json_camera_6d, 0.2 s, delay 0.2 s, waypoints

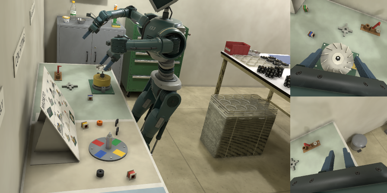R -435 -433 2100, -71 64 30, -2 -44 90, 26. L -262 -194 1841, -66 75 11, -36 -44 82, 96. Base. Camera 1649, 14 -90 -42
{"right": {"position": [-0.435, -0.433, 2.100], "rotation": [-0.701, -0.632, -0.329, -0.022, -0.442, 0.897], "gripper": 0.026}, "left": {"position": [-0.262, -0.194, 1.841], "rotation": [-0.661, -0.499, -0.560, -0.363, -0.442, 0.821], "gripper": 0.096}, "base": [0.000, 0.000, 0.000]}

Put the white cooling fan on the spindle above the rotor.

{"right": {"position": [-0.435, -0.433, 2.100], "rotation": [-0.701, -0.632, -0.330, -0.022, -0.443, 0.896], "gripper": 0.026}, "left": {"position": [-0.267, -0.189, 1.843], "rotation": [-0.663, -0.499, -0.557, -0.356, -0.445, 0.822], "gripper": 0.086}, "base": [0.000, -0.001, 0.000]}
